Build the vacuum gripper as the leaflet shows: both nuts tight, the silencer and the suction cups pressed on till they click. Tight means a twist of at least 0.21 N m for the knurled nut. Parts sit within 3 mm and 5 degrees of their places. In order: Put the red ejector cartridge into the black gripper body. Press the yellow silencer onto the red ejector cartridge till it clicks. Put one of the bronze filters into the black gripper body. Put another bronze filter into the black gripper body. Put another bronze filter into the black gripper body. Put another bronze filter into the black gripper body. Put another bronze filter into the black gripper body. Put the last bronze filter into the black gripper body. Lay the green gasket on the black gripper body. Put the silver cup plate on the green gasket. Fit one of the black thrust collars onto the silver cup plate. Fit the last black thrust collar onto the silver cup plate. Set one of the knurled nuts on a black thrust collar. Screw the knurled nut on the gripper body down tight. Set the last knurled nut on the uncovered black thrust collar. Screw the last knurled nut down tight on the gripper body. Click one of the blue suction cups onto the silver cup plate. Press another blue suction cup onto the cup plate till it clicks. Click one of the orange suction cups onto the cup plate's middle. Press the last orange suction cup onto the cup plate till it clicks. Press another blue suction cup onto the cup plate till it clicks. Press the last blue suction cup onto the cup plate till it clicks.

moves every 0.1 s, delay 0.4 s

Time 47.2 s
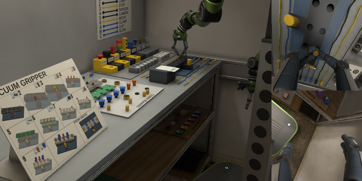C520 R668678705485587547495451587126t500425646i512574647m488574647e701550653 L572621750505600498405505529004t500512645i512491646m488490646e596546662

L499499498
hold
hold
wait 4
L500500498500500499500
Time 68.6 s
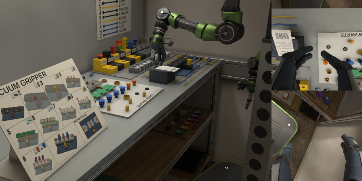C520 R668678705485587548495451587126t500425646i512574647m488574647e701550653 L529609642503600507447507416021t500519645i512481647m488481647e608561606

L476535454499489501500
L482547465498493500500
L489548480
L494540490
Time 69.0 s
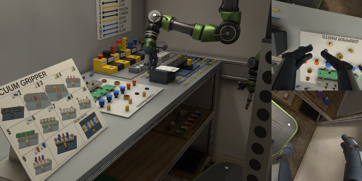C520 R668678705485587548495451587126t500425646i512574647m488574647e701550653 L520609623503600506460507409021t500519645i512481647m488481647e607561609

L498525497
L500512500500500501500
hold
hold
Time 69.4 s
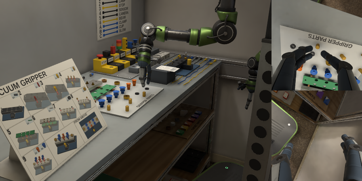C520 R668678705485587548495451587126t500425646i512574647m488574647e701550653 L513624610503600506470506405021t500519645i512481647m488481647e603561611

hold
hold
hold
hold
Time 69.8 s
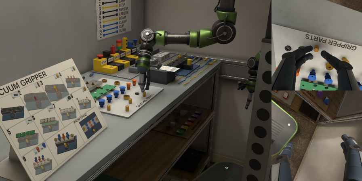C520 R668678705485587548495451587126t500425646i512574647m488574647e701550653 L513629609502600505470506405021t500519645i512481647m488481647e602561611

hold
hold
L501500501
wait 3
L501504500
L501509499
L501512499
L500511500
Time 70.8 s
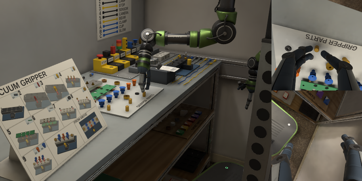C520 R668678705485587548495451587126t500425646i512574647m488574647e701550653 L513629610502600505470506405021t500519645i512481647m488481647e602561611

L500509500
L500506500
hold
hold
